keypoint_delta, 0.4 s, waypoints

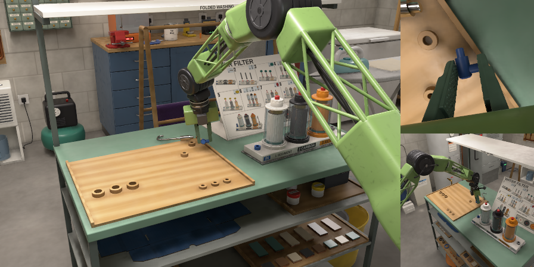R 15 553 1287, 12 98 16, 99 -13 8, 28. Base. Camera 592, 0 38 93, 100 0 0

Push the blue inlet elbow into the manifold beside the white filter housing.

R506497517503499437481504424 B500500500
